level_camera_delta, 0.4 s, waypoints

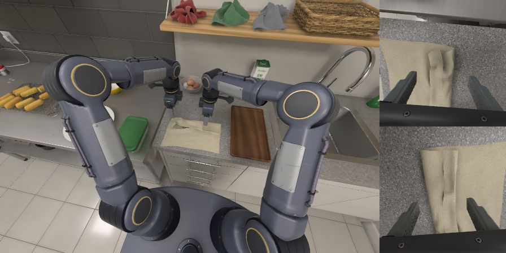R 86 543 458, -2 100 0, -19 0 -98, 75. L -79 517 489, 0 100 0, 19 0 98, 82. Base. Head 11 54. Camera 636, 0 81 59, 100 0 0

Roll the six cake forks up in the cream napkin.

R464544513501500505493 L500500500 B500500500
